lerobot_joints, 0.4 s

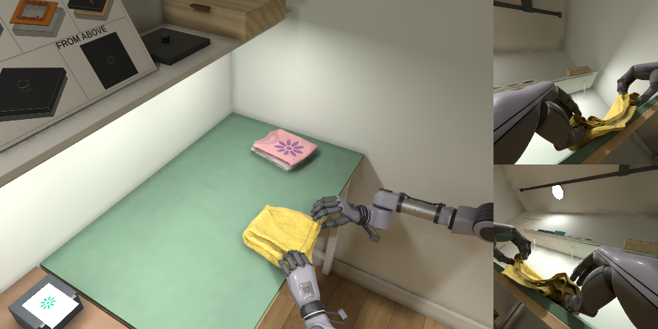R joints 8 7 75 127 -47 -117, 577 -95 35, 73 60 -34, 27 22 94, 25, tips 15 27 124, 22 67 125, 5 67 125, -12 66 122, -32 67 109. L joints 8 7 76 126 -48 -116, 571 90 35, 71 -61 -35, -26 23 -94, 19, tips 16 -32 123, 22 -65 125, 5 -67 125, -12 -64 122, -32 -65 109. Torso joints 494. Base. Camera 326 779 938, 40 -68 -61, -86 -51 1
{"right_j1.pos": 8.4, "right_j2.pos": 6.8, "right_j3.pos": 74.9, "right_j4.pos": 127.5, "right_j5.pos": -47.0, "right_j6.pos": -116.6, "right_grip.pos": 26, "right_thumb_x.pos": 15.4, "right_thumb_y.pos": 26.6, "right_thumb_z.pos": 124.2, "right_index_x.pos": 22.3, "right_index_y.pos": 67.0, "right_index_z.pos": 125.3, "right_middle_x.pos": 5.0, "right_middle_y.pos": 66.9, "right_middle_z.pos": 125.3, "right_ring_x.pos": -12.5, "right_ring_y.pos": 66.3, "right_ring_z.pos": 121.8, "right_little_x.pos": -32.2, "right_little_y.pos": 66.9, "right_little_z.pos": 109.4, "left_j1.pos": 8.0, "left_j2.pos": 6.7, "left_j3.pos": 75.6, "left_j4.pos": 126.0, "left_j5.pos": -48.0, "left_j6.pos": -115.5, "left_grip.pos": 20, "left_thumb_x.pos": 15.7, "left_thumb_y.pos": -32.3, "left_thumb_z.pos": 123.2, "left_index_x.pos": 22.1, "left_index_y.pos": -65.2, "left_index_z.pos": 124.8, "left_middle_x.pos": 5.0, "left_middle_y.pos": -67.4, "left_middle_z.pos": 124.8, "left_ring_x.pos": -12.3, "left_ring_y.pos": -64.3, "left_ring_z.pos": 122.0, "left_little_x.pos": -31.9, "left_little_y.pos": -65.2, "left_little_z.pos": 109.5, "t1.pos": 494.3, "forward.pos": 0.0, "left.pos": 0.0, "turn_left.pos": 0.0}

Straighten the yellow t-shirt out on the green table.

{"right_j1.pos": 8.4, "right_j2.pos": 7.0, "right_j3.pos": 74.0, "right_j4.pos": 128.2, "right_j5.pos": -47.5, "right_j6.pos": -117.5, "right_grip.pos": 14, "right_thumb_x.pos": 15.4, "right_thumb_y.pos": 32.9, "right_thumb_z.pos": 124.2, "right_index_x.pos": 22.1, "right_index_y.pos": 60.4, "right_index_z.pos": 125.4, "right_middle_x.pos": 5.0, "right_middle_y.pos": 61.1, "right_middle_z.pos": 125.3, "right_ring_x.pos": -12.4, "right_ring_y.pos": 61.0, "right_ring_z.pos": 121.8, "right_little_x.pos": -31.0, "right_little_y.pos": 61.8, "right_little_z.pos": 109.4, "left_j1.pos": 8.1, "left_j2.pos": 6.8, "left_j3.pos": 74.9, "left_j4.pos": 126.5, "left_j5.pos": -48.4, "left_j6.pos": -116.1, "left_grip.pos": 14, "left_thumb_x.pos": 15.4, "left_thumb_y.pos": -34.0, "left_thumb_z.pos": 124.1, "left_index_x.pos": 22.1, "left_index_y.pos": -61.2, "left_index_z.pos": 125.2, "left_middle_x.pos": 5.0, "left_middle_y.pos": -63.4, "left_middle_z.pos": 125.2, "left_ring_x.pos": -12.2, "left_ring_y.pos": -58.6, "left_ring_z.pos": 122.0, "left_little_x.pos": -30.7, "left_little_y.pos": -59.5, "left_little_z.pos": 109.5, "t1.pos": 494.3, "forward.pos": -0.1, "left.pos": 0.0, "turn_left.pos": 0.0}
